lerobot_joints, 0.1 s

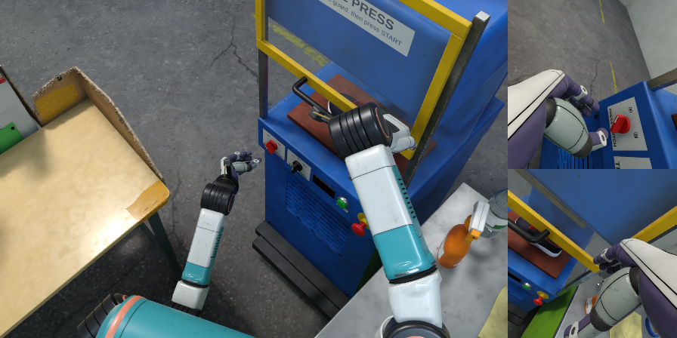R joints 128 4 -82 63 -99 94 -122, 601 75 1211, 0 0 -100, 100 0 0, 93, tips 15 -10 122, 21 103 119, 4 105 123, -13 105 119, -28 101 98. L joints 21 2 26 104 -6 -58 101, 614 431 792, 94 -15 -31, 0 -91 42, 28, tips 15 -26 122, 21 -69 123, 4 -69 123, -12 -70 120, -28 -71 108. Torso joints 297. Camera 93 -156 2013, 35 39 -85, 72 -69 -2
{"right_j1.pos": 128.2, "right_j2.pos": 4.2, "right_j3.pos": -81.6, "right_j4.pos": 62.9, "right_j5.pos": -99.2, "right_j6.pos": 94.2, "right_j7.pos": -122.1, "right_grip.pos": 100, "right_thumb_x.pos": 14.8, "right_thumb_y.pos": -9.7, "right_thumb_z.pos": 122.0, "right_index_x.pos": 21.3, "right_index_y.pos": 103.4, "right_index_z.pos": 119.1, "right_middle_x.pos": 3.9, "right_middle_y.pos": 105.1, "right_middle_z.pos": 122.9, "right_ring_x.pos": -12.6, "right_ring_y.pos": 105.4, "right_ring_z.pos": 119.5, "right_little_x.pos": -28.4, "right_little_y.pos": 101.5, "right_little_z.pos": 98.4, "left_j1.pos": 21.2, "left_j2.pos": 1.9, "left_j3.pos": 26.2, "left_j4.pos": 104.2, "left_j5.pos": -6.2, "left_j6.pos": -57.7, "left_j7.pos": 101.4, "left_grip.pos": 30, "left_thumb_x.pos": 15.3, "left_thumb_y.pos": -25.9, "left_thumb_z.pos": 121.6, "left_index_x.pos": 21.2, "left_index_y.pos": -68.8, "left_index_z.pos": 122.8, "left_middle_x.pos": 4.1, "left_middle_y.pos": -69.0, "left_middle_z.pos": 122.8, "left_ring_x.pos": -12.4, "left_ring_y.pos": -70.0, "left_ring_z.pos": 119.7, "left_little_x.pos": -27.9, "left_little_y.pos": -71.2, "left_little_z.pos": 107.7, "t1.pos": 296.7}

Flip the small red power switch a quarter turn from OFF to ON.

{"right_j1.pos": 130.4, "right_j2.pos": 4.2, "right_j3.pos": -81.1, "right_j4.pos": 62.8, "right_j5.pos": -98.4, "right_j6.pos": 95.2, "right_j7.pos": -122.2, "right_grip.pos": 100, "right_thumb_x.pos": 14.8, "right_thumb_y.pos": -9.7, "right_thumb_z.pos": 122.0, "right_index_x.pos": 21.3, "right_index_y.pos": 103.4, "right_index_z.pos": 119.1, "right_middle_x.pos": 3.9, "right_middle_y.pos": 105.1, "right_middle_z.pos": 122.9, "right_ring_x.pos": -12.6, "right_ring_y.pos": 105.3, "right_ring_z.pos": 119.5, "right_little_x.pos": -28.4, "right_little_y.pos": 101.5, "right_little_z.pos": 98.4, "left_j1.pos": 23.6, "left_j2.pos": -0.8, "left_j3.pos": 29.0, "left_j4.pos": 106.5, "left_j5.pos": -6.2, "left_j6.pos": -59.3, "left_j7.pos": 97.2, "left_grip.pos": 30, "left_thumb_x.pos": 15.3, "left_thumb_y.pos": -25.7, "left_thumb_z.pos": 121.6, "left_index_x.pos": 21.2, "left_index_y.pos": -69.0, "left_index_z.pos": 122.9, "left_middle_x.pos": 4.2, "left_middle_y.pos": -69.2, "left_middle_z.pos": 122.8, "left_ring_x.pos": -12.5, "left_ring_y.pos": -70.0, "left_ring_z.pos": 119.7, "left_little_x.pos": -27.8, "left_little_y.pos": -71.2, "left_little_z.pos": 107.7, "t1.pos": 273.0}
